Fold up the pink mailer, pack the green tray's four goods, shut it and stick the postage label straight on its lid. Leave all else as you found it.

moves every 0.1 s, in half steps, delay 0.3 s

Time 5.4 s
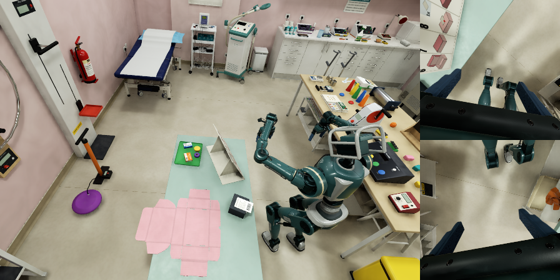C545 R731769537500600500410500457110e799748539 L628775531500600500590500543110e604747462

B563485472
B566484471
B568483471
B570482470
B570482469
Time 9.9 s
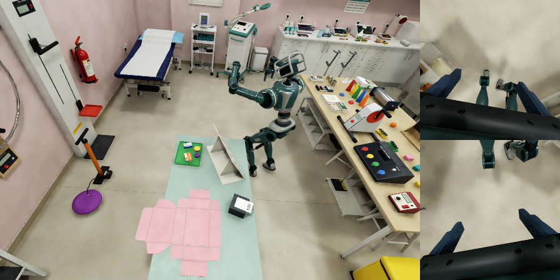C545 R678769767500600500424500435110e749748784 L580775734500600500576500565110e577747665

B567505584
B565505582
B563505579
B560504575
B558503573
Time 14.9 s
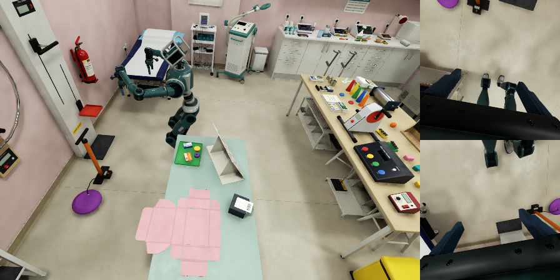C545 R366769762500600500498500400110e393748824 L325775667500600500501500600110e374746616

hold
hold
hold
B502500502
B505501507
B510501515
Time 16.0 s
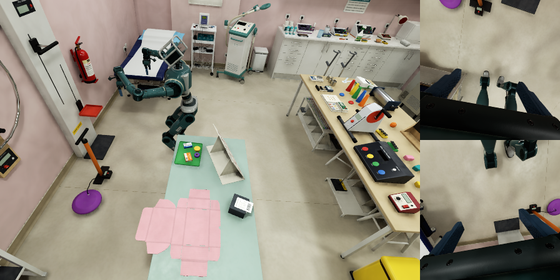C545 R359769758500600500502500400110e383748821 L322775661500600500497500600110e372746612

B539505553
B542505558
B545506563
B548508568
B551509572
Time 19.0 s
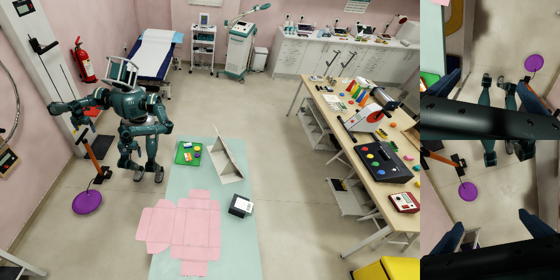C545 R301769518500600500600500493110e240748548 L394775472500600500400500507110e447747518

B504500501
B508500500
B516500500
B524500500
B532499500
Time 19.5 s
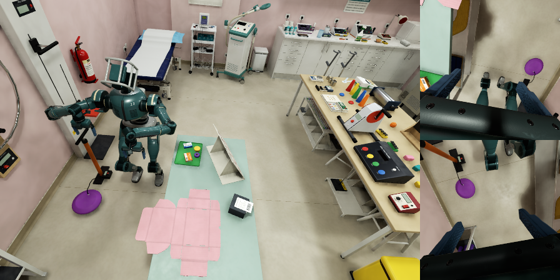C545 R305769511500600500600500497110e243748538 L400775469500600500400500502110e451747517

B539499500
B545500500
B551500500
B556500500
B561499500
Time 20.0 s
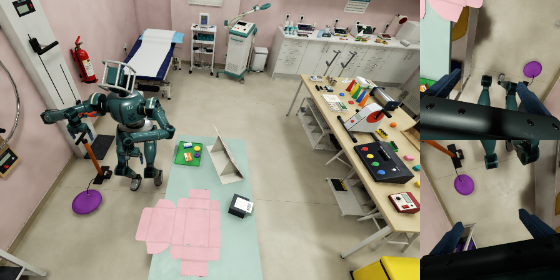C545 R304769498500600500600500497110e242748524 L399775456500600500400500503110e450746503

B565499500
B568499500
B570500500
B571500500
B573499500
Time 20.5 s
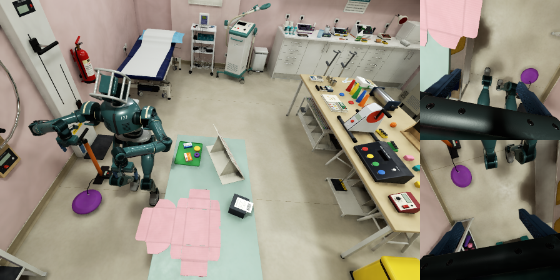C545 R303769467500600500600500497110e241748494 L398775425500600500400500503110e449746473

B573499500
B571499500
B569500500
B567500500
B564499500
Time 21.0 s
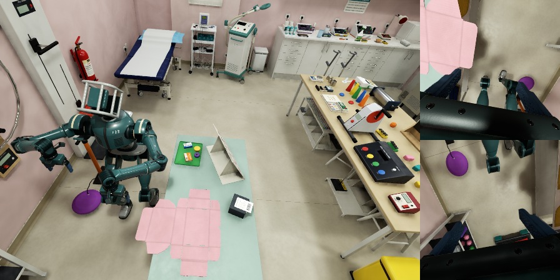C545 R301769428500600500600500497110e239748455 L396775386500600500400500503110e447746434

B560499500
B555499500
B549500499
B543500500
B537500500
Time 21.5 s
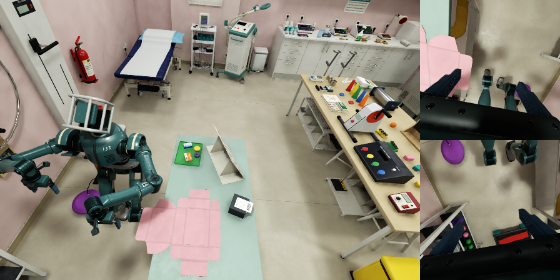C545 R300769393500600500600500497110e238748420 L394775351500600500400500503110e446746399

B530500500
B523500500
B515500500
B507499500
B502499504
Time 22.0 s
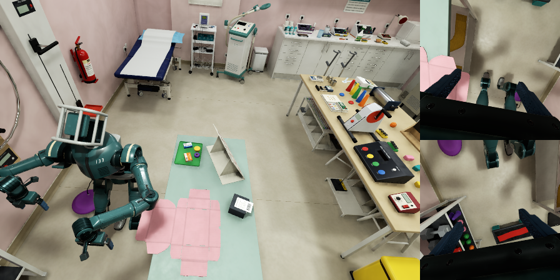C545 R299769371500600500600500497110e237748398 L393775329500600500400500503110e445746377

B502497512
B506494524
B509490536
B512487547
B514485556
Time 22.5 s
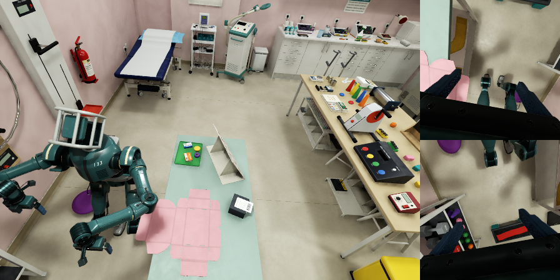C545 R299769366500600500600500498110e237748392 L395775325500600500400500501110e445746374

B516484564
B517483571
B518481575
B519480577
B520480580
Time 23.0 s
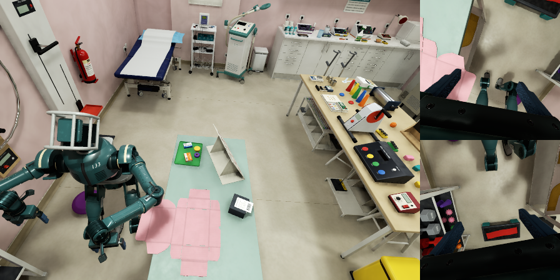C545 R310769351500600500599500517110e244748366 L411775329500600500401500483110e452746385

B520481579
B519481577
B517482573
B515483566
B514485559
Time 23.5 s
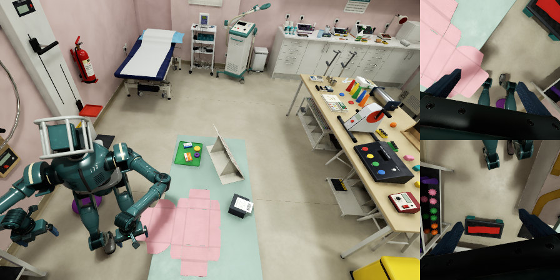C545 R331769333500600500590500544110e264748328 L435775340500600500410500456110e458747406

B512487550
B509490539
B507493528
B504496517
B502498508
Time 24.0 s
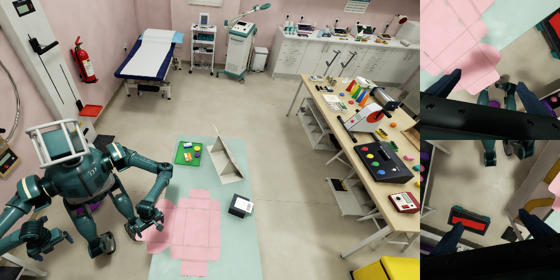C545 R353769323500600500577500564110e288748302 L451775354500600500423500436110e458747424

B501500508
B502501518
B503502530
B504503542
B506503552
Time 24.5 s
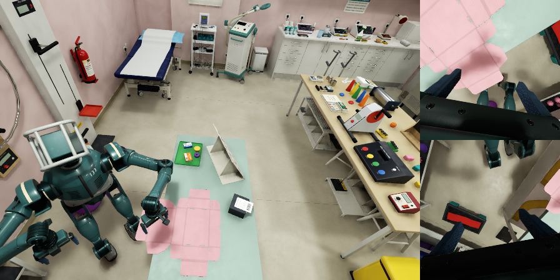C545 R359769321500600500573500569110e296748297 L455775359500600500428500431110e458747429

B507504561
B508504568
B508505573
B508505576
B508505579
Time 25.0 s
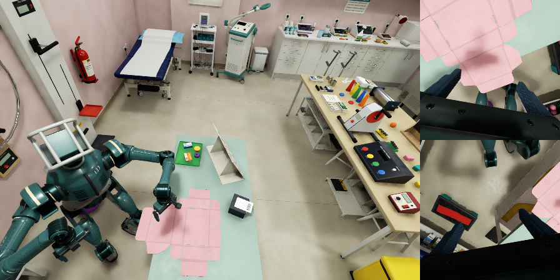C545 R378769326500600500560500580110e320748292 L467775379500600500440500420110e458746449

B508505579
B509505578
B508505574
B508505569
B507504562
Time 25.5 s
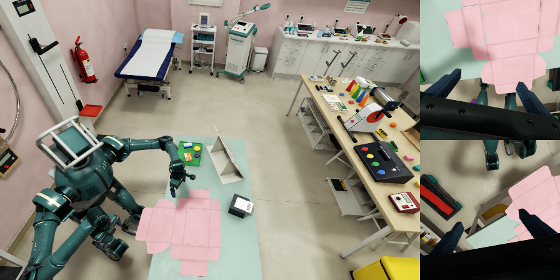C545 R408769342500600500536500593110e362748292 L479775417500600500465500406110e451747482

B506504555
B505503546
B504502535
B502501522
B501501511
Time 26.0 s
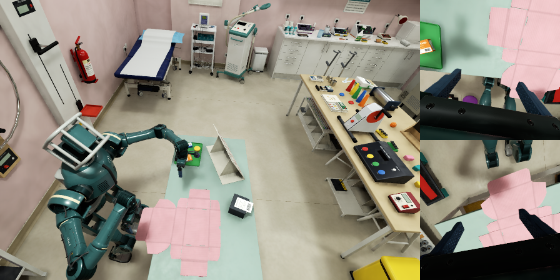C545 R431769362500600500512500599110e398748302 L480775452500600500489500401110e437747508

hold
hold
hold
hold
hold
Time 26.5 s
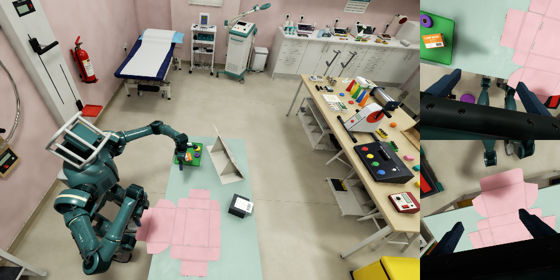C545 R436769369500600500504500600110e408748307 L479775463500600500497500400110e431747515

R518516505499508499496e500494500 L482516510481488506489e476508543
R539536511497516497489e503482503 L461532522461476511478e453528577
R556550517497522494500e505476506 L443544535452466519500e434548600
R566558519497526494492e513476515 L433550542452460524479e417556599
R573564518497528494500e524492524 L428554546456454529500e403548595
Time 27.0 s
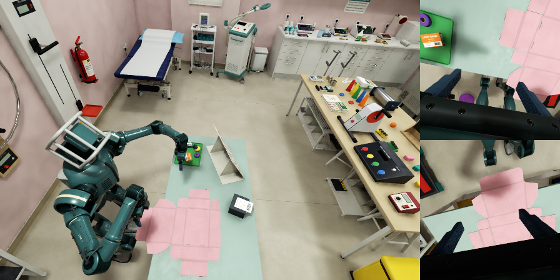C545 R437770369500600500506500600108e408747307 L477776463499600495499495400106e430747518

R575568521498530491493e531514529 L424558550461450535486
R575570521498530491500e536522537 L421560550468448539500
R574568520498530491492 L423560545475448544487
R577570520496530493500 L423566537479448551500
R578568521496530493493 L423570528480448558487
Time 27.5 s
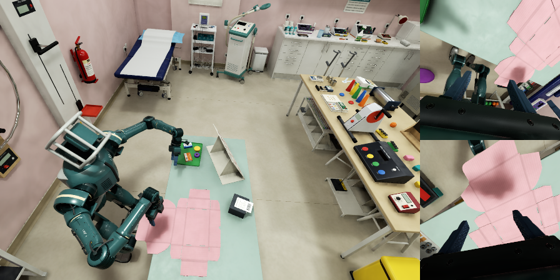C545 R455786374505600496530502595084e413745312 L460790474488588454541462417068e408759543

R575570521498530491500 L426574516480450564500
R575570521498530491493 L426576505479450570487
R575570521498530491500 L430578491475450574500
R573570521498530491493 L437574481469446573487
R567574518497528494500 L447568477465444572500
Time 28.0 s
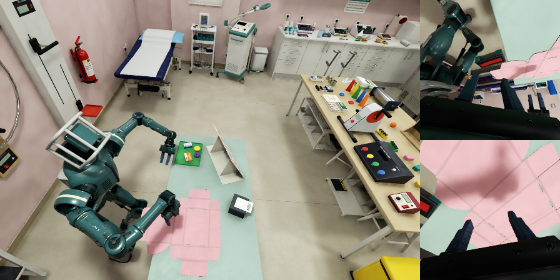C545 R475804379509599491555503583070e423751325 L440807483479567429588481456044e384761554

R559576514497524494500 L456560478462442569487
R549578510499516496500 L464552481461442564500
R536572508 L474542486464448559486
R525562504 L481534490467456553500
R515554502 L486526494472462544500e497522494
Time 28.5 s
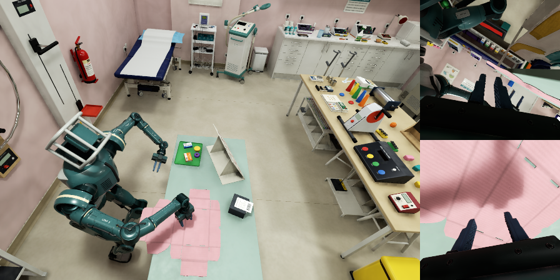C545 R493823383511598486575501566056e431761342 L424826478488528405592540501013e377765555

R511540501 L493514495485478525500
R507528502 L499504499494492508500
R503522500
L501500499
hold
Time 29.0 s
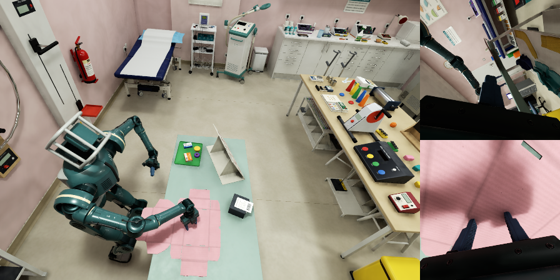C545 R500838384512598485577500564055e432768352 L419835476518504402563576515000e375770554

hold
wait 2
L504500499
L507500499
hold
hold
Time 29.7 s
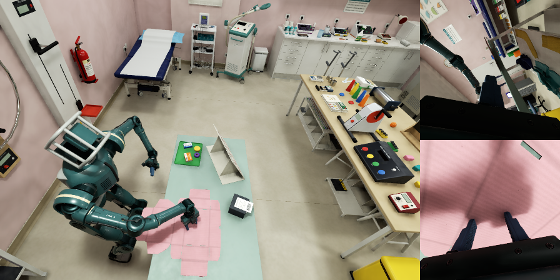C545 R500838384512598485577500564056e432768353 L419835476519503402563576515000e375771554

hold
R501520499
R501518501
R491518514
R476518530
R458518552
R446518565 L500500500
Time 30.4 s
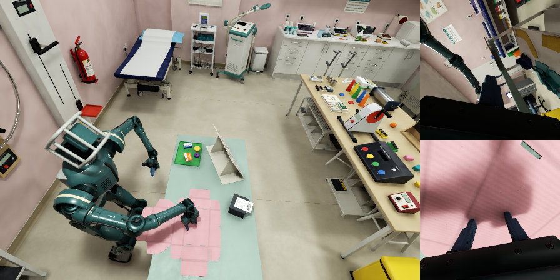C545 R500838384512598485577500564056e432768353 L420835476519503402563576514000e375771554

R441518569
R441518566
R438518569
R441518569
R437518570
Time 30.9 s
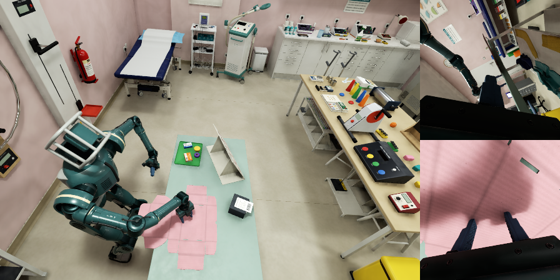C545 R491838397513598484577500564056e432768353 L420835476519503402563577515000e375771554

R440518568
R443518565
R447518558
R458516546
R465514536
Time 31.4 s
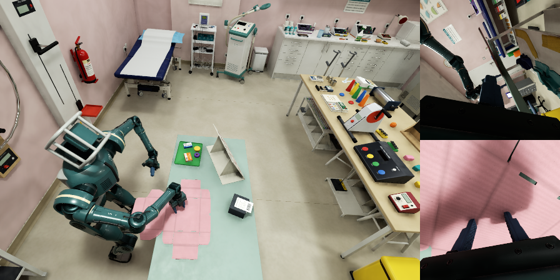C545 R477838413513598484577500564056e432769358 L420835476519503402563577515000e375771554

R479498522
R487478512505502503507
R500462500519512507500
R506458492535524512509
R511466485543530515500
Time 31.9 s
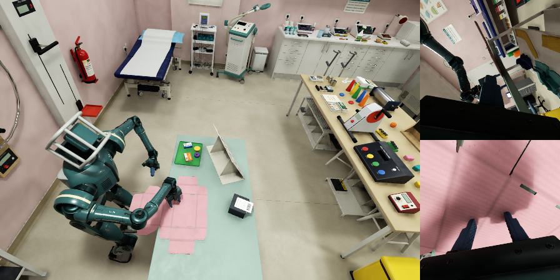C545 R469837422512598485577501564056e433770363 L420835476519503402563577515000e375771554

R512472484544532517507
R515480478544532517500
R518486473546532515507
R521490470546530515500
R524490467544530517507
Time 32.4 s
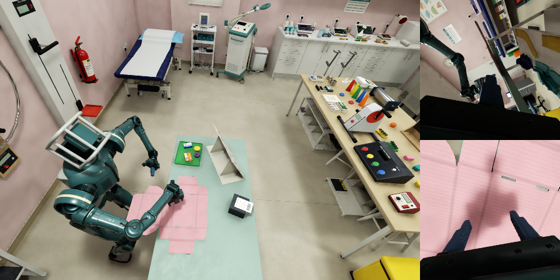C545 R472828419501599517590492543077e431770348 L420835476519503402563577515000e375771554

R524492467543530515500
R524492467543532515505
R523492469539528513500
R520492474532522512500
R512496486519514507500
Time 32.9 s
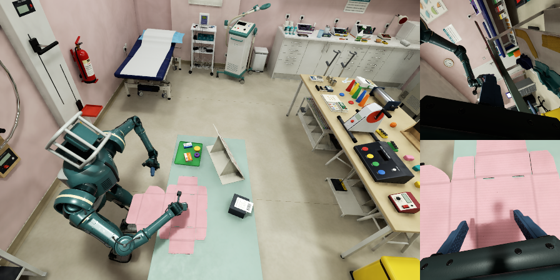C545 R477825411498583555599494512095e422778332 L420835476519503402563577515000e375771554

R504498496
hold
hold
R515508484500498500500 L506516486
R527518467 L514532471500498500500
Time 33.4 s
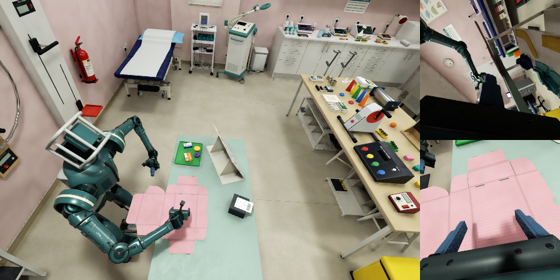C545 R481824406502571571600500498096e416783327 L420835476519503402563577515000e375771554

R536534462500498500500 L521546460
R534546466500496500500 L524552452500498500500
R527550479 L522546440
R518550490 L515534430500498500500
R509542498 L508518428
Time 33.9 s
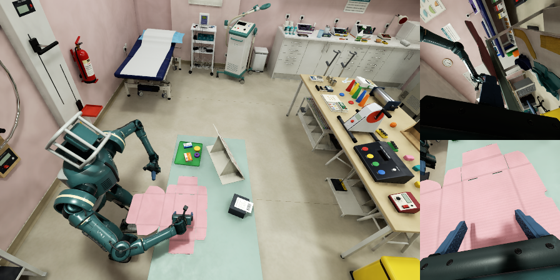C545 R487829400500571571600500499096e418784329 L423842469520503402562577515000e378777551

R504530499 L503504435503498500500e515522484
R501522499 L500498446e513514488
L501500456
L501500475
hold
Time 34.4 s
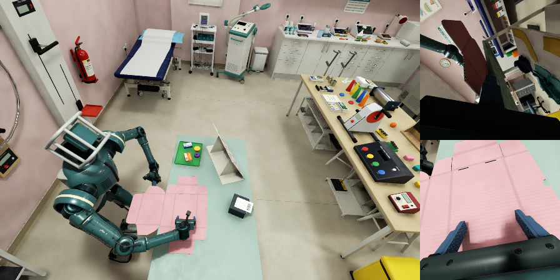C545 R490837398500569572600500500096e420786335 L426848452521503402563576516000e383789544

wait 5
L500502500
hold
hold
hold
R497526497 L502474490500500503500
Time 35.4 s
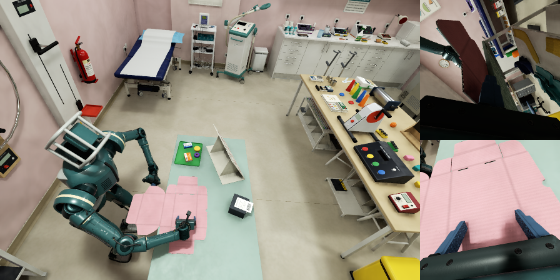C545 R491837398500569572600500500096e420786336 L425848447521504402562576516000e384791543

R497530497 L505444482498500507500
L516408485496500520500
L531382496494498535500
L554374500493498549500
L575382500494500556500
L599402500494502556500e550442501
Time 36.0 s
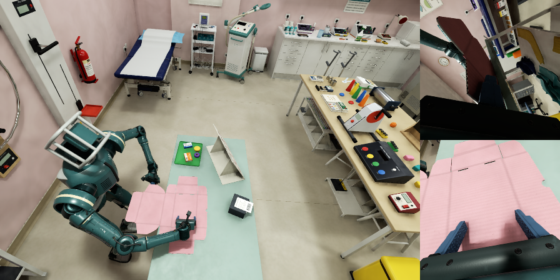C545 R491837398500569573600500500096e420786336 L426837445521504402557581515000e384786546

L617420502496500555500e563450489
L626446500496498544500
L610472500497498530500
L523500501500500506500
L429522499501500480500
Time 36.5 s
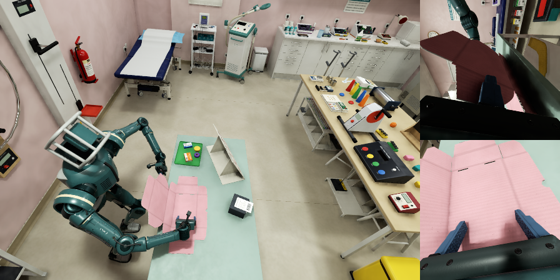C545 R491837398500569573600500500096e420786336 L446808445518508402514599510000e393769549

L385550501505498461500
L385572501504498451500
L408590499503500446500
R496528496 L425598497503500449500e471554491
R495510488 L458570498503500468500e488538489
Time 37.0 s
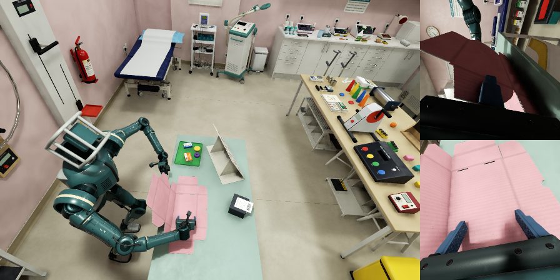C545 R491837398500569573600500500096e420786336 L445809445518508402516598511000e392770549

R492492470 L486534499e497516494
R490486420 L500512500
R488484373497500500500 L500508500
R485494349 L500506500
R488506358 L500506500
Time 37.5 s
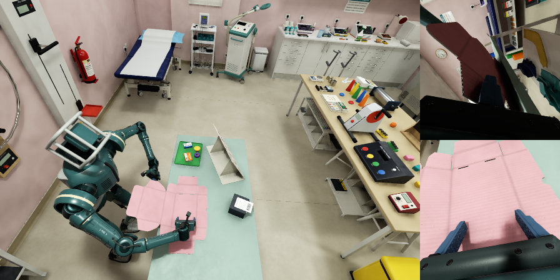C545 R490836395500570571600500500096e419786334 L429828445521504402548587513000e385780549

R491520403
R495528456
R498528486
R498530486
hold
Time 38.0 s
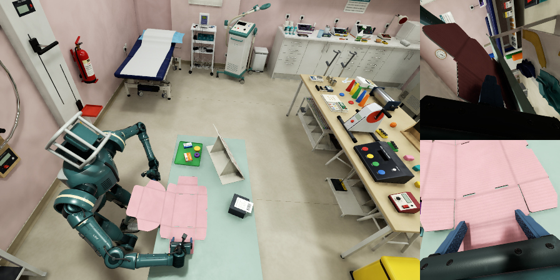C545 R487836362500571571600500500096e413783322 L429829445521504402548587514000e385781548

hold
hold
R497532500 L528450499499500520500
R497534500 L558402499496500541500
L587394498496500549500
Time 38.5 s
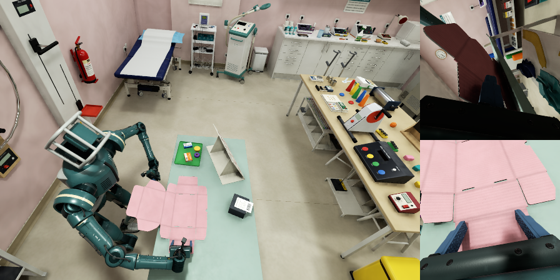C545 R487837360500569572600500500096e414783323 L429829445521504402548587514000e385781548

L603414498496502552500
L623436500496500549500
L633460499496498541500e580476466
L633488499500494524500
L628510498507490510500
